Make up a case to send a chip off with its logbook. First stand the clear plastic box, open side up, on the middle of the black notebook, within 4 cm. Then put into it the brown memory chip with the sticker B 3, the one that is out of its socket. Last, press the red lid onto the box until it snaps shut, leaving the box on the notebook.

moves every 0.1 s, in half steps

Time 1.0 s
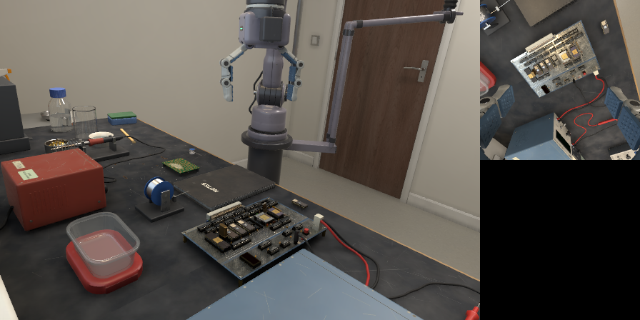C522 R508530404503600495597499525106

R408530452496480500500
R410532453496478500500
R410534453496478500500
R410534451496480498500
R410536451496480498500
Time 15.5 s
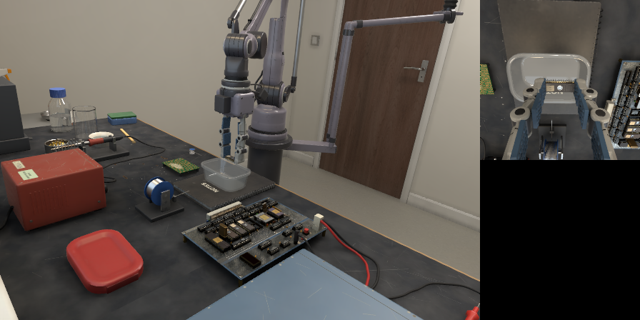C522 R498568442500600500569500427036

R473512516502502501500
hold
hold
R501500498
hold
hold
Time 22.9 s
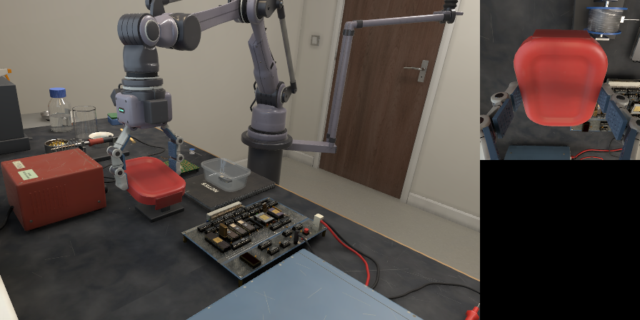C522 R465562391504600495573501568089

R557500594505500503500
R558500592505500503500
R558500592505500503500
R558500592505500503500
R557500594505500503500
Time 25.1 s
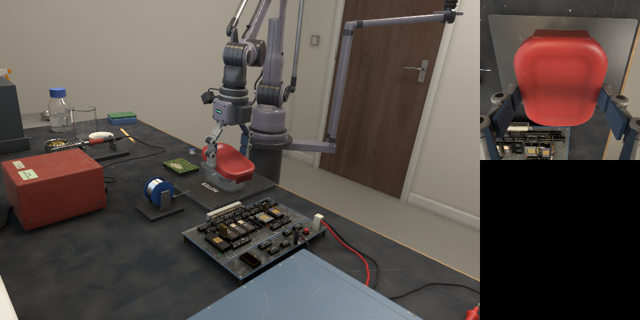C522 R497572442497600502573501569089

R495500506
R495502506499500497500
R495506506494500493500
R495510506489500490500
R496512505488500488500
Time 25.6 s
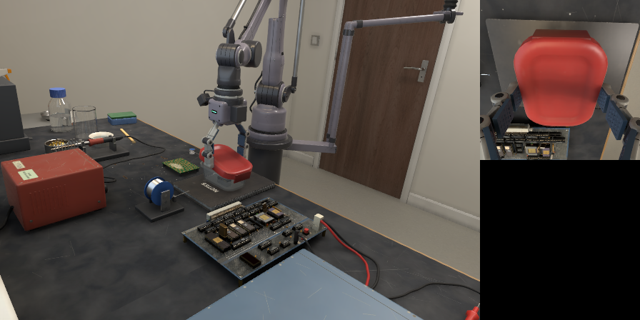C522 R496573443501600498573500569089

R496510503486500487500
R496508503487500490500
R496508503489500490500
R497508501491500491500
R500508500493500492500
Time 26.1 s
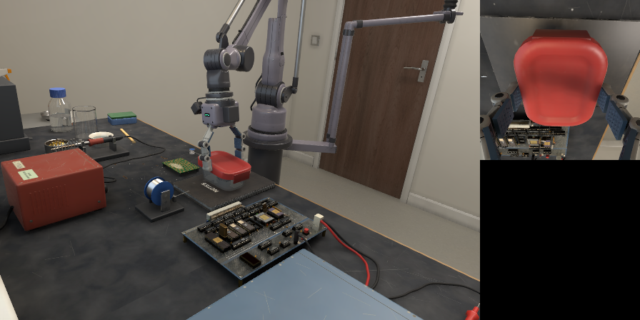C522 R495576444512598487573500569089

R500504500
R500500500498500499500
hold
hold
R500506500
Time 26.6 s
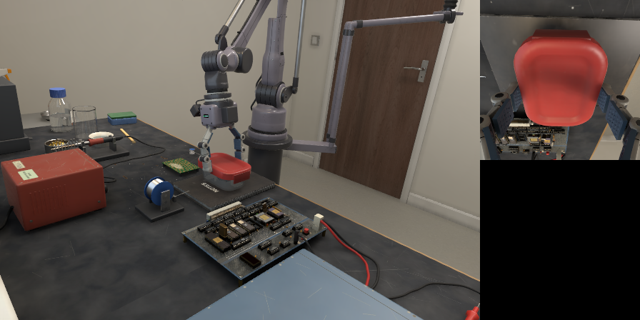C522 R495576444513598485573501569089

R500512500
R500512500
R500514500
R500516500
R500516500
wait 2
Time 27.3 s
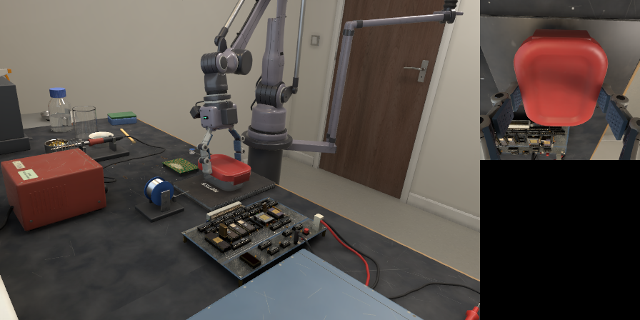C522 R495577444514598485573500569089

R500512500500500500510
R500508500500500500515
R500502500
R500488500
R500470500
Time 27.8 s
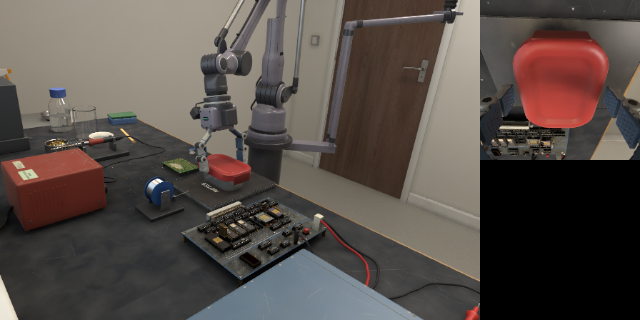C522 R495577444514598485573500569104

R500452500
R500432500
R500418500
R500414500
R500418500
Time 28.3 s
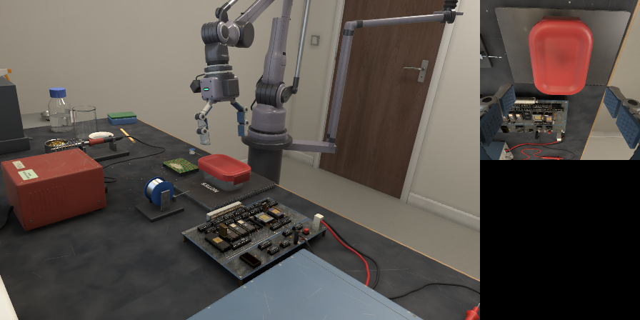C522 R495559444514598485573500569104

R500436500
R500456500
R500478500
R500492500
hold
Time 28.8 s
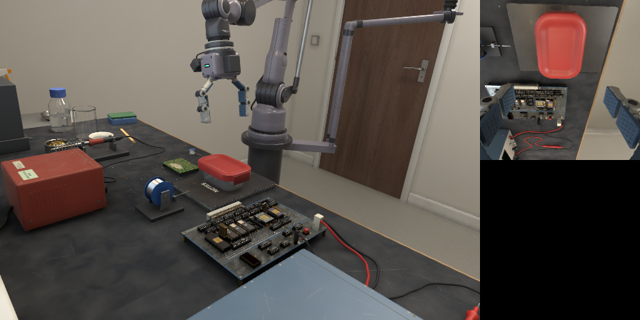C522 R495549444514598485573500569104

hold
hold
hold
hold
hold
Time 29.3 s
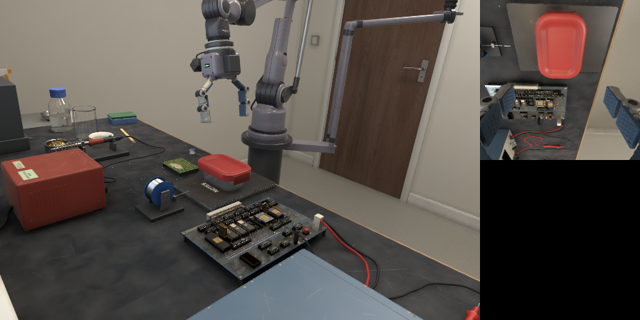C522 R495549444514598485573500569104

hold
hold
hold
hold
hold
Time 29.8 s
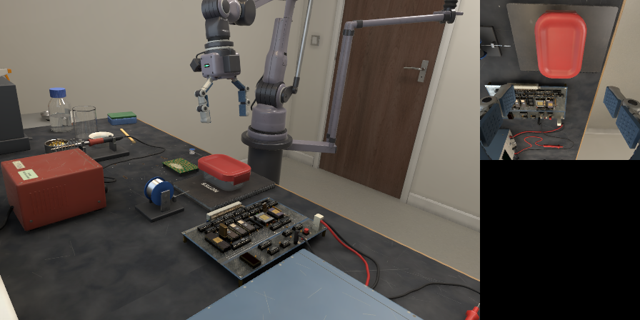C522 R495549444514598485573500569104

done
